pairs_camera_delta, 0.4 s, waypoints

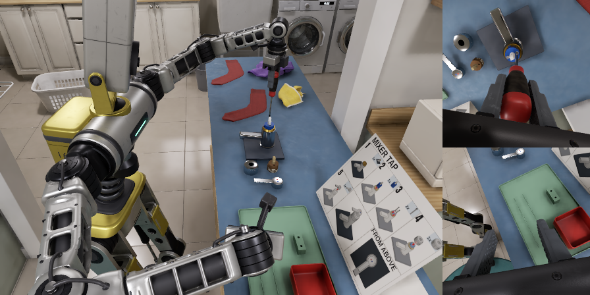R 76 197 732, 13 13 98, 98 10 -15, 55. L 199 -249 1259, 0 79 61, 58 -50 65, 29. Base. Camera 882, 0 -79 -62

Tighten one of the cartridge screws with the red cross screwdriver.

R: rotation rx=-0.3 ry=+0.0 rz=+0.5 | L: position x=+0 y=+12 z=+10 rotation rx=+0.0 ry=+0.5 rz=+0.5 grip=-10 | base forward=+0 left=+0 turn_left=+0.0
